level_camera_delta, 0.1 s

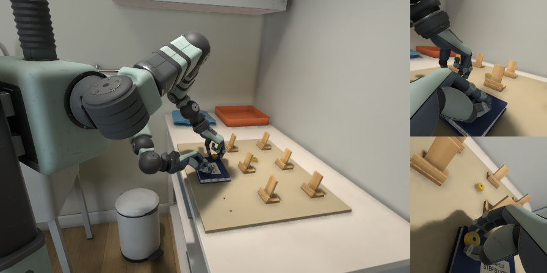R 53 425 852, 0 100 0, 99 0 -13, 18, tips 9 24 104, 22 53 105, 4 56 106, -8 36 47. L 33 415 723, 87 46 -15, -28 23 -93, 0, tips 11 -34 104, 18 -40 105, 3 -41 105, -10 -41 101. Base. Camera 472, 2 38 92, 100 -4 0

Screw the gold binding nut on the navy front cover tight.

R500501499500500500501t500499500i500500500m500500500r500499501 L500506500500500501500t501496499i499499499m500501500r499498501 B500500500
